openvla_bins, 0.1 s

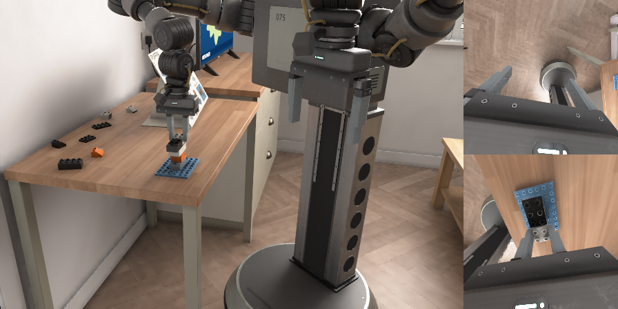R -153 -52 1176, -2 91 41, -98 -10 17, 30. L 143 -47 643, -2 92 40, -62 -32 72, 110. Base. Camera 516, 2 -92 -40

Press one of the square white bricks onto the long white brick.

128 129 128 128 128 128 0 128 128 128 128 128 128 255 128 128 128
